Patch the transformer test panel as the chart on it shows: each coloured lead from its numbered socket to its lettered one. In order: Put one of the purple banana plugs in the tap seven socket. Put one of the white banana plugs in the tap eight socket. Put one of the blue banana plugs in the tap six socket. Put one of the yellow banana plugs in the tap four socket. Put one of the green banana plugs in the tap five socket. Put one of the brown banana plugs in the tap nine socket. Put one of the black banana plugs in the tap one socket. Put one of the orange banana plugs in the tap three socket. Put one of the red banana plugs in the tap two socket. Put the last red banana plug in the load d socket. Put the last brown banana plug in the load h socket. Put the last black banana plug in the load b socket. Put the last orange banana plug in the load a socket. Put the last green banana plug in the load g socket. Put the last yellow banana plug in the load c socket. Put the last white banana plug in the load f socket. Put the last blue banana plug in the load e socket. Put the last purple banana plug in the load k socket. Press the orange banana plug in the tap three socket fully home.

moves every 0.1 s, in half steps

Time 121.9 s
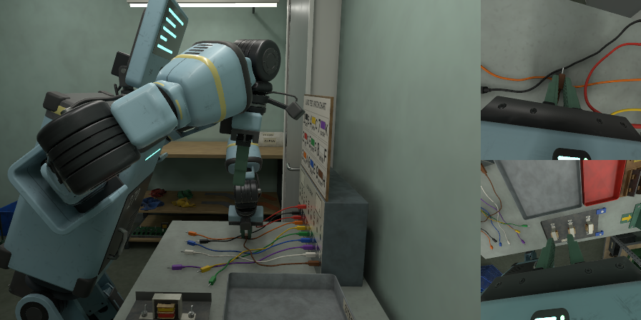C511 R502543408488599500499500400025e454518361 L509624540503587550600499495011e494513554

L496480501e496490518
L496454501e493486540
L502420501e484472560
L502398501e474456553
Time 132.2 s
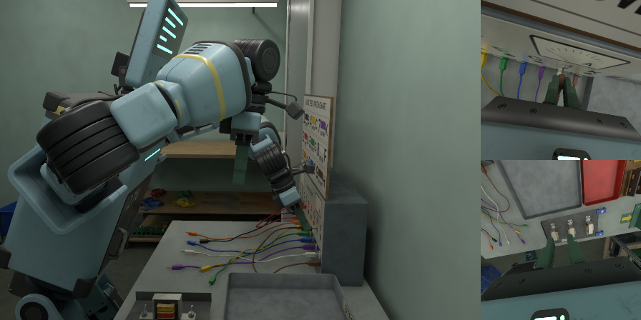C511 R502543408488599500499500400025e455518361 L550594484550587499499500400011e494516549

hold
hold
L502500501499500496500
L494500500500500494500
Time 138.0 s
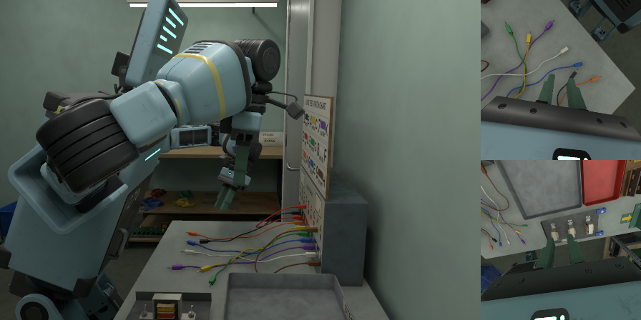C511 R502543408488599500499500400025e454518361 L484597524455586476453500588025e481545610

L440574541501584498500e516534478
L454570531501556498500e508532488
L473558518501526498500e501526496
L489536507
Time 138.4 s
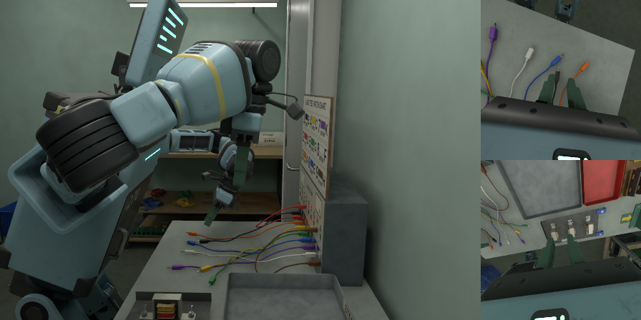C511 R502543408488599500499500400025e454518361 L474611531450587497494500600025e482552607

hold
L500504500500500500500
hold
L500500500
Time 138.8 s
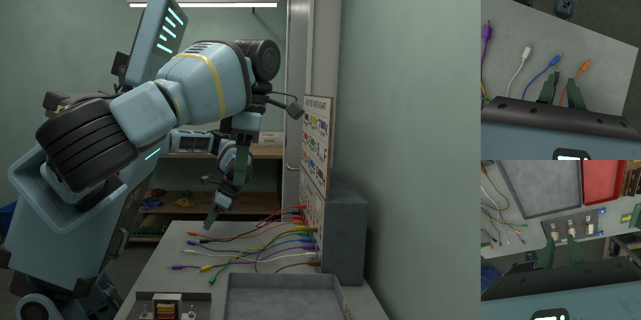C511 R502543408488599500499500400025e454517361 L474613532450587497494500600025e482553607

hold
hold
L500520494500492500500
L500540487500486500500
L497550489500488500500
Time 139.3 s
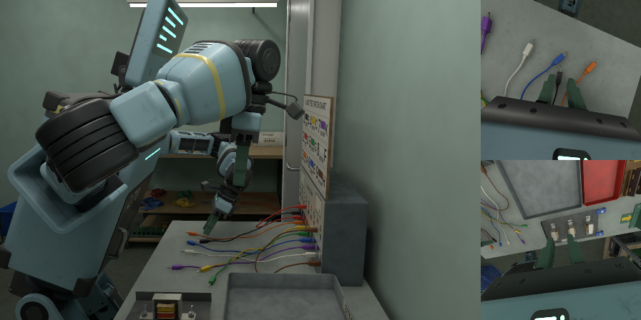C511 R502543408488599500499500400025e454517361 L474618530450587494488500599025e482555607

L496546492500494500500
L497534497
L499520497498498499475
hold
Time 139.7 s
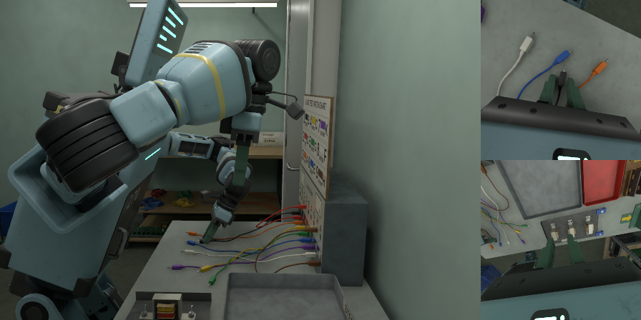C511 R502543408488599500499500400025e454517361 L473625529451587493486500599015e482559606

L500504500500500500500
hold
hold
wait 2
L500480500
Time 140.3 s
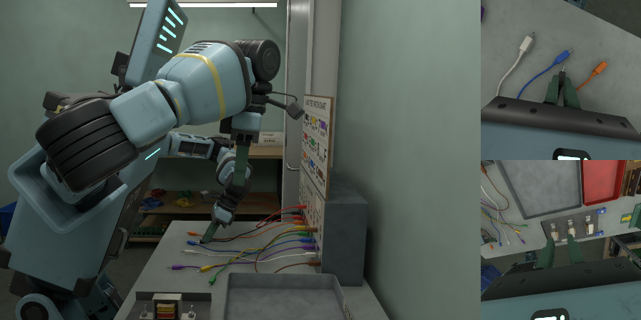C511 R502543408488599500499500400025e454517361 L473625529450587493486500599011e482560606

L502454501500498500500e502470507
L507422504500490500500e494454517
L514404509500476500500e482448530
L534408518500446500500e458454551
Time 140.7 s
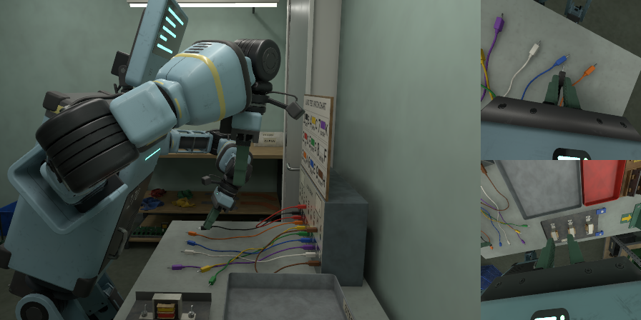C511 R502543408488599500499500400025e454517361 L475610530452587489478500597011e480551610

L551426525501418503500e438464568
L558438530499406502500e427470567
L560442530500404500500e426474560
L560440528500404500500e426476553
